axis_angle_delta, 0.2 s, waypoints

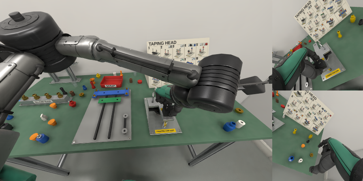R 459 -379 216, -1 0 -100, 98 18 -1, 53, tips 15 0 124, 15 93 125, 6 44 74, -10 40 66, -22 39 60. L 392 -50 129, 0 0 -100, -96 -27 0, 22, tips 15 -26 124, 23 -63 126, 6 -64 125, -10 -43 56, -22 -42 51. Base. Head 12 31. Camera 165 18 405, 74 18 -65, 20 -98 -4

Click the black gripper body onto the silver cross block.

right position: 0.0 0.0 0.0; gripper: 5.4; index: 0.0 0.0 0.0; middle: 0.0 0.0 0.0; ring: 0.0 0.0 0.0; little: 0.0 0.0 0.0
left position: 0.0 0.0 -1.6; rotation: 0.02 0.01 1.00 0.3; gripper: 0.7; thumb: 0.3 -3.5 -1.4; index: -0.3 2.0 -0.7; middle: -0.1 1.5 -0.7; ring: 0.0 0.1 0.0; little: 0.1 0.0 0.1
base: 0.0 0.0 -0.1
